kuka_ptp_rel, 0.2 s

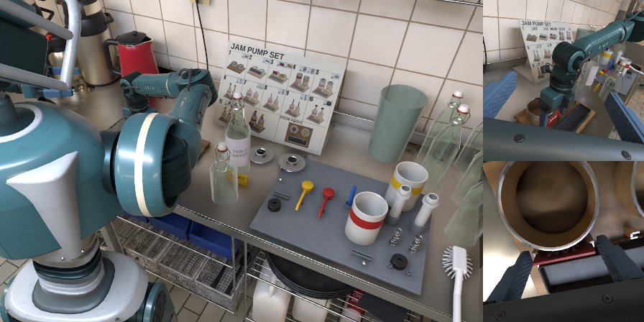R joints 85 5 -107 62 -87 72 80, 529 -5 48, 0 0 -100, -38 -93 0, 81. L joints 66 66 -76 98 -12 45 -94, 498 168 274, 24 -97 -10, -97 -24 -1, 110. Torso joints 509. Base. Camera -400 -401 819, 73 6 -68, 7 -100 0

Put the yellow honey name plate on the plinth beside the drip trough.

R: PTP_REL {A1 2.57, A2 1.07, A3 1.10, A4 2.48, A5 1.02, A6 2.08, A7 0.41}
L: PTP_REL {A1 -0.02, A2 0.07, A3 0.02, A4 0.11, A5 0.01, A6 -0.04, A7 -0.02}
